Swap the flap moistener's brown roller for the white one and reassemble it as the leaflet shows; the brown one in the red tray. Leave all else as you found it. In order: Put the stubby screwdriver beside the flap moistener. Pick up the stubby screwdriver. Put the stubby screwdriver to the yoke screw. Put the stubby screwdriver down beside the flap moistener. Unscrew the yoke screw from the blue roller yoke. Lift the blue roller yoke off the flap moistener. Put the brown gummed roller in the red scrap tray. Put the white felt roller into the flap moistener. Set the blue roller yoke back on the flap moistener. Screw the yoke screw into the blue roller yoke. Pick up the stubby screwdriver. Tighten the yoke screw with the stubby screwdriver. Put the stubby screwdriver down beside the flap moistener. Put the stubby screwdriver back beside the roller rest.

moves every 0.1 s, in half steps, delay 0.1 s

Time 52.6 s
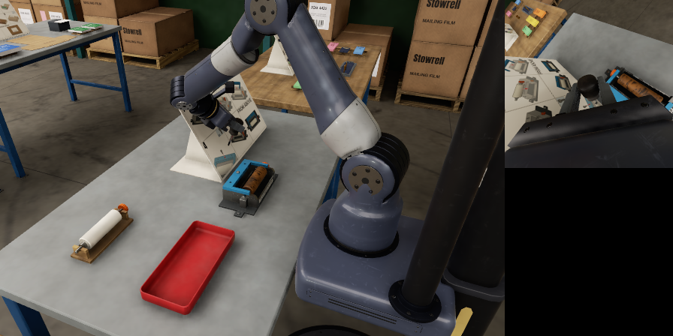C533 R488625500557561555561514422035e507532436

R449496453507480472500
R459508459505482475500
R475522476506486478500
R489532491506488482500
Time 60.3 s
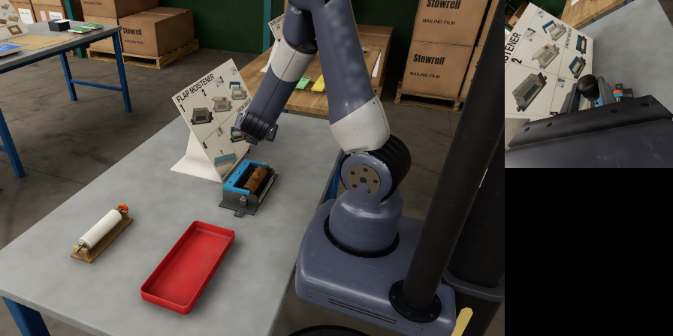C533 R505630502502556583594526480035e529518434

R535512544483528520500
R533514543482526522500
R535516544482526522500
R534516541483528520500
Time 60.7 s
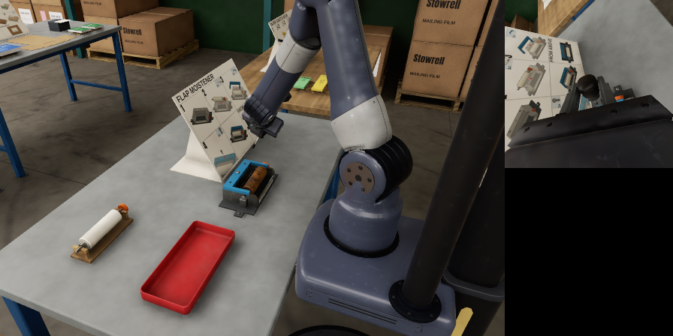C533 R512633512508567573582537457035e533518439

R532516540483528520500
R532516540484526523500
R532518540484526523500
R533520538483528520500
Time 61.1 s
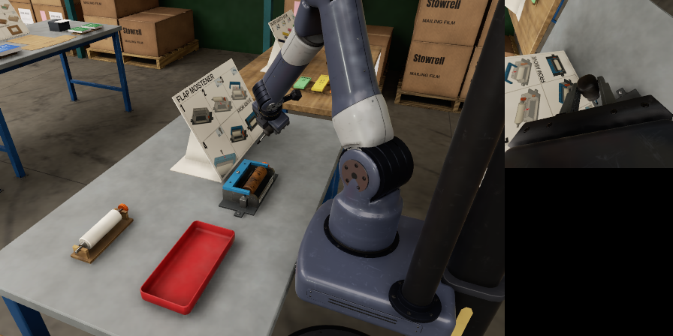C533 R519637521510577563565543437035e537520445

R531520537483528520500
R529520538482526522500
R529520538482526522500
R529520538482528522500
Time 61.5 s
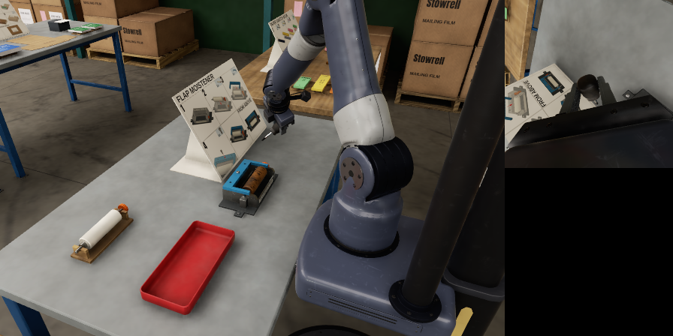C533 R526642531509587548540541418035e540523453

R527522537482528522500
R525522536482526522500
R525522536484526523500
R525524536484528523500
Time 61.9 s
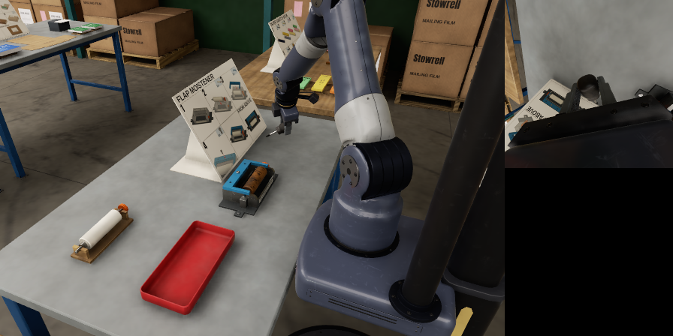C533 R532647539502593536515535408035e545528462

R525524536484528523500
R523526535482528522500
R522528534483526520500
R522530534485526521500
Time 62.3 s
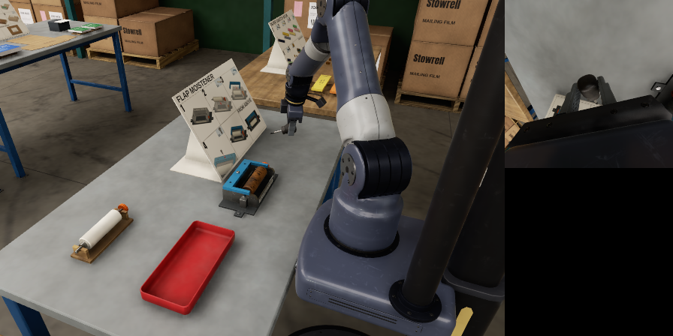C533 R536652546495597525494525403035e549536472

R521532531484528523500
R519536527484528523500
R513540522485526521500
R508542514487524518500
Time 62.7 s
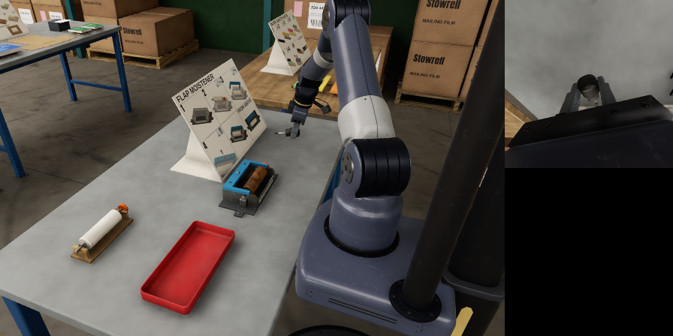C533 R540662553481597515468508405035e555546481

R503542507491516511500
R500540500496506507500
R498528499
R501516498
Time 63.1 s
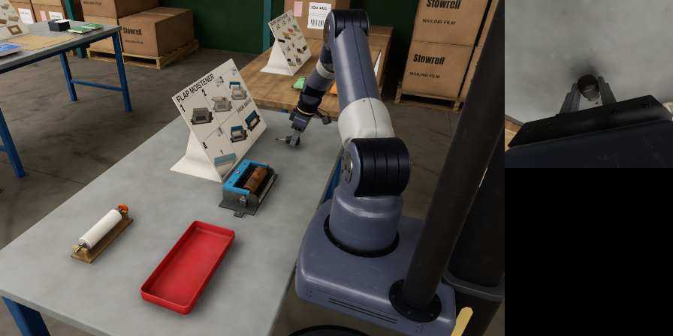C533 R540669554478597513464504407035e556552485

R501506498
hold
hold
R501502498498502499515
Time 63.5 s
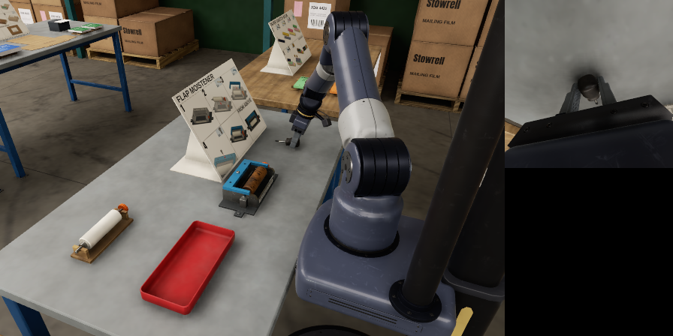C533 R540670554477597513464504407035e556553486

hold
hold
hold
hold
hold
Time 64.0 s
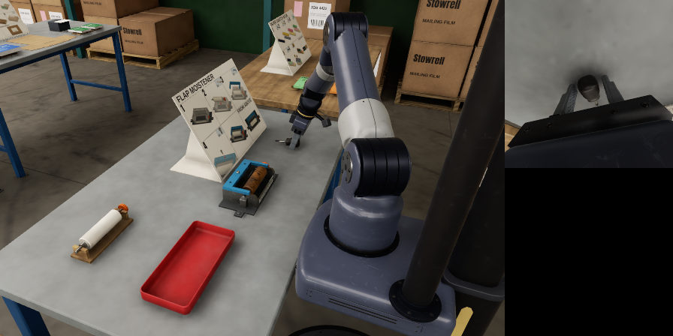C533 R540670554478597512463503407050e556553486

hold
R499498497
R498498496
R497498498
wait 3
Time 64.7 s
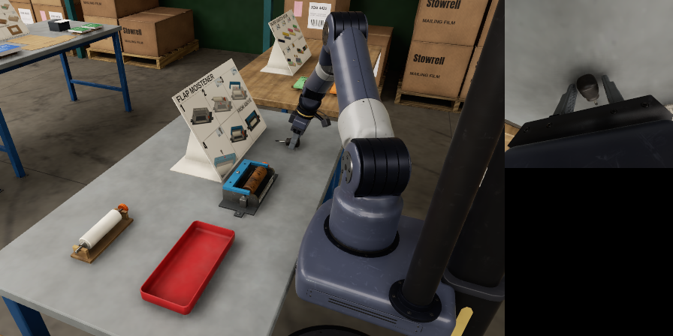C533 R540670554478597512463503407050e556553486

R502488497
R506478494
R509464493
R509452489503504499500
R499442478505514499500
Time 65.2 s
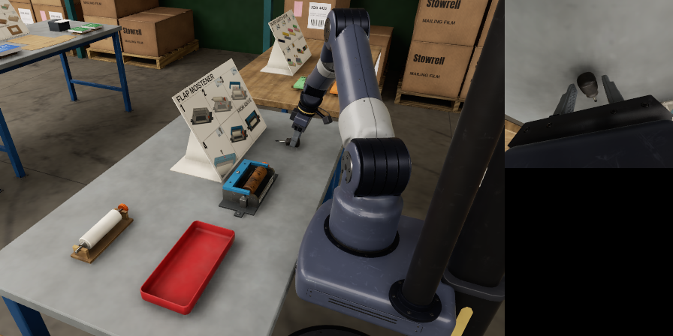C533 R541664553478597513463504407050e557548483

R485438466507524500500
R466444452511532502500
R453456442514534504474
R444466434515534506500
